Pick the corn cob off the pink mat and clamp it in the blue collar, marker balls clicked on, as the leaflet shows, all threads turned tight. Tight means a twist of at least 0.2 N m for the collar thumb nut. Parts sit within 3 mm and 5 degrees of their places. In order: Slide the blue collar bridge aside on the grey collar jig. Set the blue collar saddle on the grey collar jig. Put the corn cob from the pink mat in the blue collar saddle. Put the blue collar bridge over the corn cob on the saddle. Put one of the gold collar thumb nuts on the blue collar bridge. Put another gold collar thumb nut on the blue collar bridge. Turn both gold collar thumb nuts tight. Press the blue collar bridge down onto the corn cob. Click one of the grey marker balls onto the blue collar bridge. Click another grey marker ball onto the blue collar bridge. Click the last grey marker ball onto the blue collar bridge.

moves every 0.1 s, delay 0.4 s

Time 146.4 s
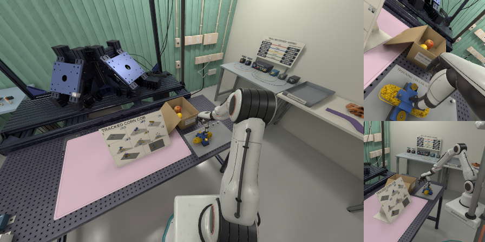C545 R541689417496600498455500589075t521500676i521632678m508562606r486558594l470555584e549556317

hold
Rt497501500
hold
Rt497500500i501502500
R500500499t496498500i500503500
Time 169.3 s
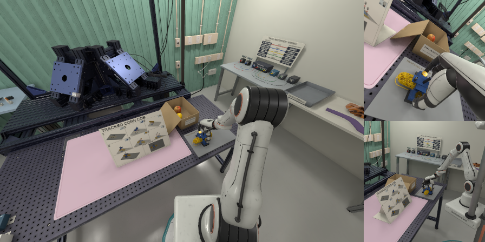C545 R544694402497600497461501592072t521502677i521628678m509562605r486557594l470556584e549551311

R501499499501501500500m500500496r500501496l500501497
Rm500500496r500501496l500501497
Rm500500496r500501496l500501497
Rm500500496r499501496l500501497
Rm500501496r499501497l500501497
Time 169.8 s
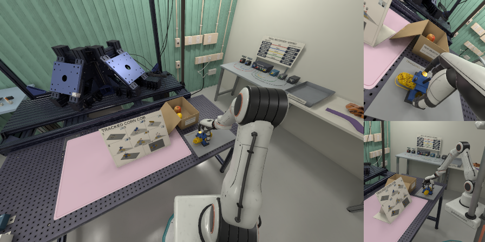C545 R544694402496600497462501592069t521503677i521627678m509562597r486557587l470557578e549551310

Rr499502498
Rm500502498r500502498l500501498
hold
Rm500501499r500502499
hold
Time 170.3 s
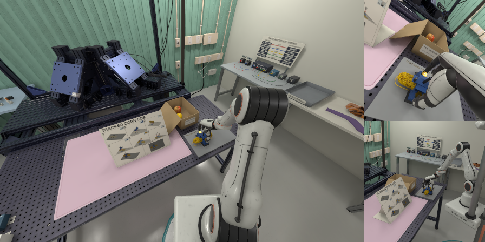C545 R544694402497600498463501593070t521504677i521627678m509562591r486558581l469559573e549551310

hold
Rl500500501
hold
hold
hold
hold
hold
hold
hold
Rt501536498
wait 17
R499499499500502500500l501500500
R499499499500504500500
R499499499500504500500
R500499499500504500500t503536498
Rt504536498l500500499
Rt505536498
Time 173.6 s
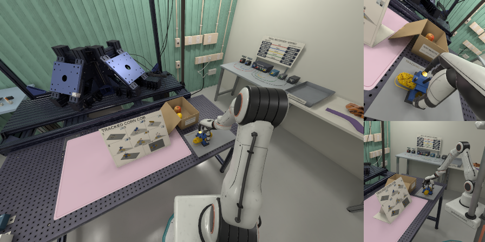C545 R544694402497600498465501594070t520504677i521627678m509564589r486561580l469560572e549550310

R500499499500501500500t506536498
hold
Rl500500501
hold
Rt501535498i504471498
hold
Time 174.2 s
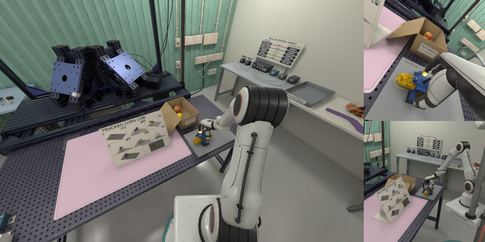C545 R544694402496600498468501595070t518504677i522627678m509564589r486561579l468560572e548550310

hold
Rt500535498l501500500
hold
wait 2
Rt500535498i505471498
hold
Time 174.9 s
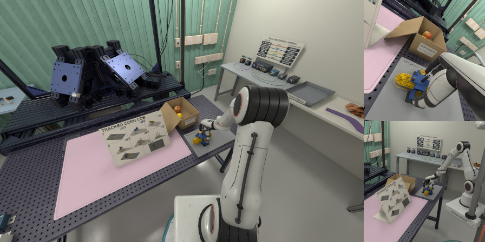C545 R544694402496600498470501595066t521505677i519621678m509564589r486561580l468560572e548550309

hold
hold
Rt499535498
hold
hold
hold
hold
hold
Rt499535498
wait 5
Rt499535498
hold
Rt498535498
hold
hold
hold
hold
R497500499500499501500t498532498i505474498m500501498r500501498l500500499
R497500499500501501500t498531498i505475498m500501499
R497500499500502500500t499534498i505472498r500500499
R497500499500502500500t500535498i504471498m500499501
Rl500500501
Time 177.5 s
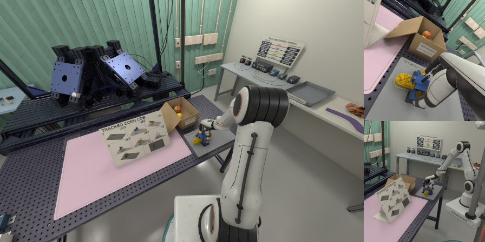C545 R544694402496600498471501596066t520505677i520621679m509564589r486561580l468560572e548550309

R497500500t503534498
hold
Rt504535498l501500500
Ri502471497
Rt504535498r499500500l502500500
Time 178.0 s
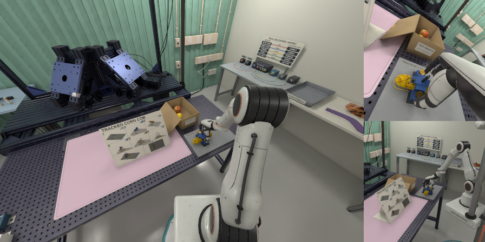C545 R544694402496600498477501597065t517506677i522621679m509564589r486561579l468560572e547549309

Rt505535498
R498500500500499500500t505531499i503476499m500501498r499501499l501500499
R496500500500500500500t504529499i503481499m500501499r500501499l499500500
R495500501500501500500t502506499i502510500m500498511r501497510l501497509
R495501501500501500500t502507500i502512500l501496509
R496501501501501500500t503509499i502513499m500499510
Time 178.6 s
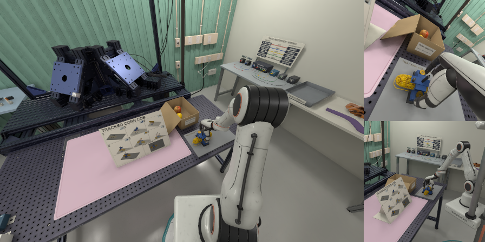C545 R544694402496600498477501597061t518507677i520615678m509564589r486561579l469560572e547549309

Rt504511500i502509500m500500508r499500503l500500502
Rt505513500i502505500m500500507r499500503l501500502
Rt506514500l501500502
Rt507516500i501499500r500500503l501500502
Rt507517500i500497500r500500502l500500502
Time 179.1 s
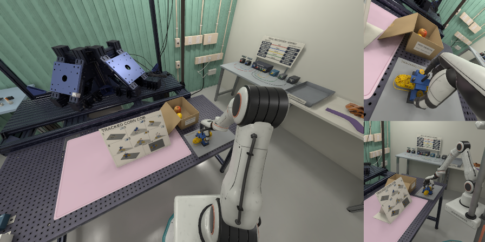C545 R544694402496600498480501598063t518506676i521620678m509562599r486558588l469556580e546549308

Rt508518500i500496500r500499502
Rt508519500i500495500l501499502
Rt508520500i499494500r500499501
Rt508521500i499493500
R497499502500501501500t508522500i499492500
Rt509524501i500491501
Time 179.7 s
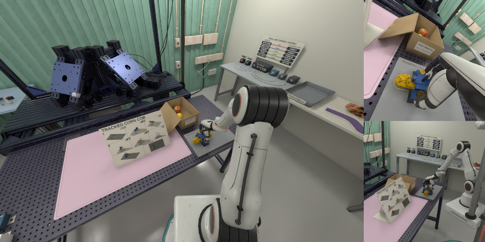C545 R544694401497600498480501598064t519508676i522625678m509562606r486558593l469556584e547549308

R498499502t509525500i500489500
Rt506524500i501488501
Rt498515499i503489501
Rt495509499i503490500
R500499499500502500500t493502499i503494500
R500498499500506500500t492503499i503491500
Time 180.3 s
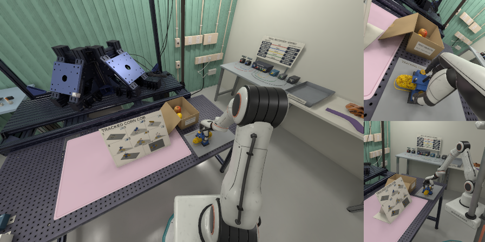C545 R544694401496600498481501598053t530518677i519623678m509562606r486557593l470555585e547549308

R500497499501506500500t491495500i503497501
R500495499501503499500t492487500i503504501
R501493500t492482500i502508501
R501492499500499500500t493481499i501509500
R501490499500497500500t496486499i498507499
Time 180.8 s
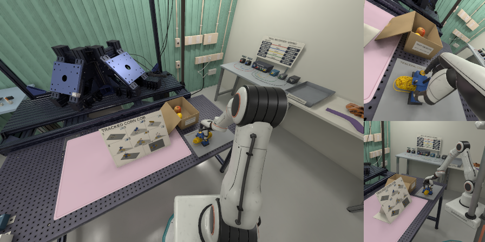C545 R544694402495600498486501599047t527523677i521621678m509562606r486557593l470555585e546549308

R500487499500494500500t502494500i498504499
R500485499500490501500t503499500
R500485499500486501500t503502500
R501487499500485500500
R501491499500486500500
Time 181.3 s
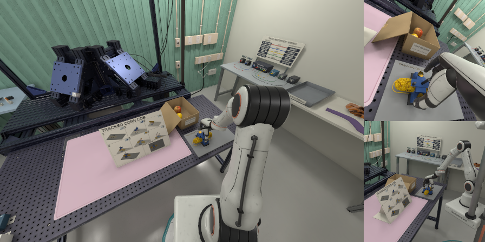C545 R544691402496600499488501599073t518501676i523630679m509562606r486557593l470555585e545547306

R500495499499491501500t501500500
hold
hold
hold
R500498499501500500500
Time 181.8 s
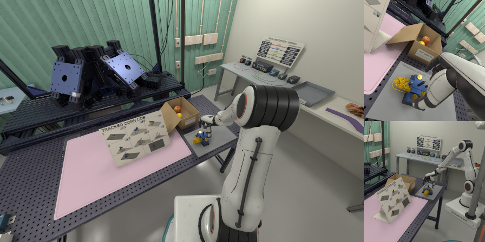C545 R544684402497600498465500594074t520501676i522632678m509562606r486557593l470555585e547546304

Rt500499500i500502500
R500499499500500500500t500495501i500507500
Rt500489500i500512499
Rt500486499i500512499
Rt500489498i500509498
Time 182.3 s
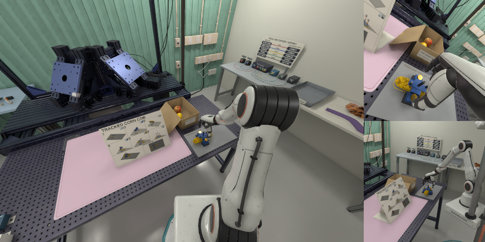C545 R544683402496600498462501592074t521501676i522632678m509562606r486557593l470555585e548546304

hold
hold
hold
hold
hold
